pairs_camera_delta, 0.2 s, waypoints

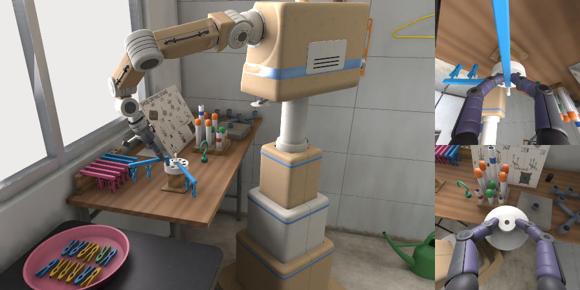R 215 -218 1605, -75 57 33, 12 -38 92, 26, tips 0 -23 146, 0 20 147. L -211 48 1222, 41 76 51, -46 -31 83, 5, tips 0 11 145, 0 -10 146. Base. Camera 648, -1 -92 -38

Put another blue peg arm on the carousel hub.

R: position x=+0 y=+0 z=+0 rotation rx=+0.1 ry=+0.0 rz=+0.1 grip=-15 thumb thumb_x=+0 thumb_y=+7 thumb_z=-2 index index_x=+0 index_y=-11 index_z=-4 | L: position x=+0 y=+4 z=+2 rotation rx=-0.1 ry=+0.0 rz=+0.1 grip=-5 thumb thumb_x=+0 thumb_y=-30 thumb_z=-19 index index_x=+0 index_y=+45 index_z=-35 | base forward=+0 left=+0 turn_left=+0.0
